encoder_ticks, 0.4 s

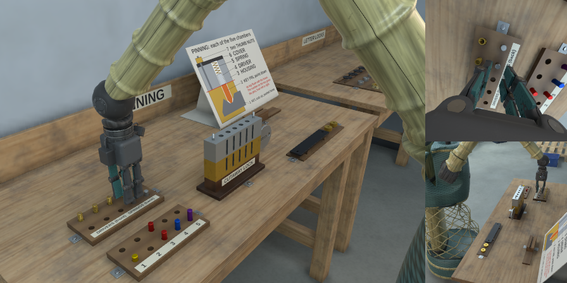R joints 145 -7 -5 102 12 -44 -79, 749 -215 58, -1 -1 -100, -94 34 0, 27. Torso joints 500. Camera 303 390 564, 31 -83 -46, -94 -35 -1
3698,1970,1989,3211,2182,1546,1146,27,500

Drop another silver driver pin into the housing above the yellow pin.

3698,1971,1989,3212,2182,1547,1145,27,501
